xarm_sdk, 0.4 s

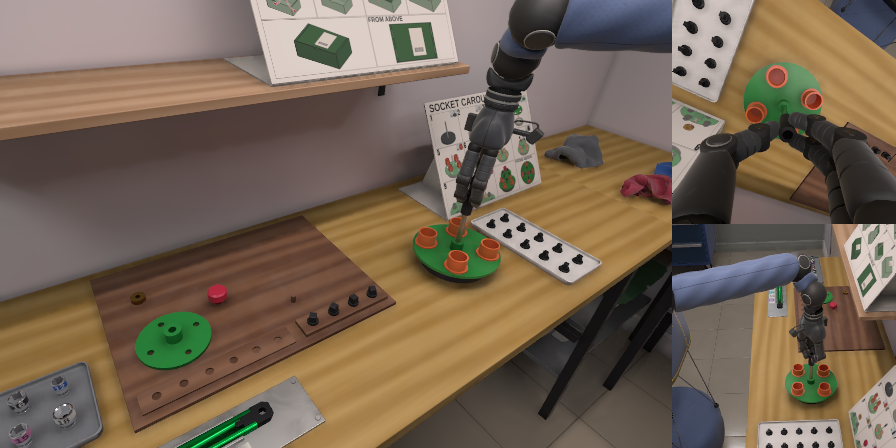R 759 -290 176, 0 6 -100, -50 86 5, 9, tips 0 -16 176, 15 15 177, -15 16 178. Base. Camera 262 327 574, 71 -43 -55, -48 -87 6
arm.set_servo_cartesian([759.2, -290.2, 175.5, 177.2, 1.9, -149.9])
arm.set_gripper_position(49)
arm.move_thumb(0.0, -15.7, 176.1)
arm.move_index(15.2, 15.1, 177.4)
arm.move_middle(-15.2, 16.3, 177.6)
base.move(0.0, 0.0, 0.0)

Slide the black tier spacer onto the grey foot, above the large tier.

arm.set_servo_cartesian([758.3, -289.6, 166.8, 177.2, 1.9, -149.9])
arm.set_gripper_position(0)
arm.move_thumb(0.0, -4.9, 171.5)
arm.move_index(15.2, 7.6, 174.6)
arm.move_middle(-15.2, 6.7, 174.0)
